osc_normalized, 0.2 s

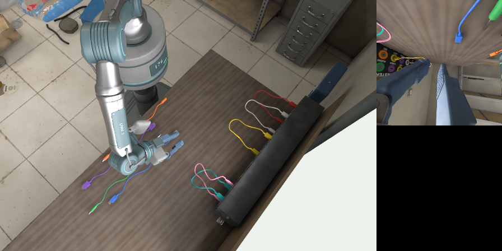R 450 -322 101, 32 80 -51, -89 44 14, 22. Base. Camera 657 -610 1067, -18 34 -92, 87 50 1

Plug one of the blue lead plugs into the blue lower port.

[-0.168, 0.089, -0.109, -0.023, -0.003, 0.315, 0.51, 0.000, 0.000, 0.000]
